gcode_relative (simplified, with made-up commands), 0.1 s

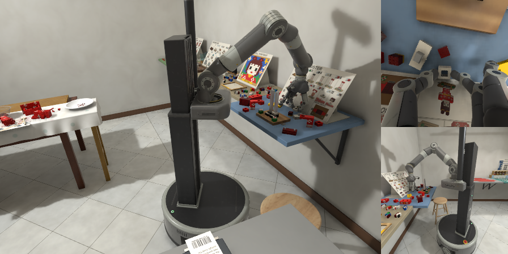R 565 244 824, 0 0 -100, -61 79 0, 27, tips 0 -26 175, 30 102 174, 0 24 177, -30 102 174. Base. Camera 209 -1232 1427, -19 87 -45, 98 18 -7

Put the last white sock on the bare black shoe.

G91 G1 X-7.8 Y-2.1 Z5.5 A-0.3 B0.4 C-5.2 S12.1
